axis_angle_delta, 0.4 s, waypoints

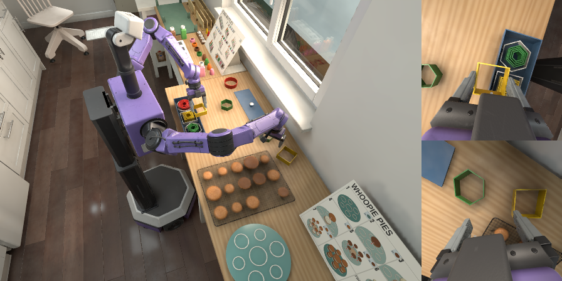R 607 -364 940, 15 10 -98, 51 -86 -1, 94. L 370 13 951, -2 -35 -94, -100 8 -1, 69. Base. Camera -15 -883 1928, 28 53 -80, 89 -46 0

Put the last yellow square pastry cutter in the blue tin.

right position: 5.8 -8.2 -2.3; rotation: -0.06 -0.01 -1.00 10.4
left position: -5.7 3.3 -1.2; rotation: 0.06 0.11 -0.99 4.5; gripper: 5.6
base: 0.0 0.0 0.0
